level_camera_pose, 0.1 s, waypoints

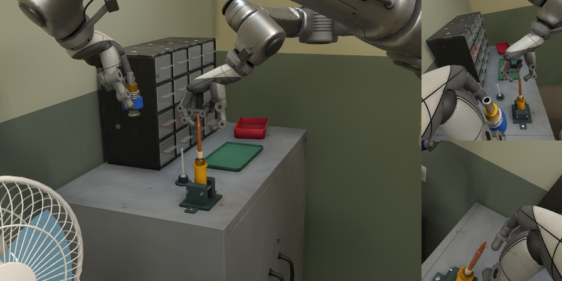R -25 300 1054, -12 98 -17, -92 -4 38, 17, tips 16 27 122, 17 74 124, 6 47 80, -11 44 71. L -149 200 906, 39 92 -1, -4 0 -100, 19, tips 15 -27 134, 17 -74 135, 7 -49 68, -11 -47 60. Base. Camera 1364, -1 30 95, 100 2 0
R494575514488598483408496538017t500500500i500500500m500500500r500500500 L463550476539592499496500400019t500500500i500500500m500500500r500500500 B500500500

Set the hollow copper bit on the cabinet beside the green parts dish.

R492575509488598483408495538006t501508500i501492500m501500501r500501500 L463550476539592499497500400004t501477494i503522493m500500499r500501500
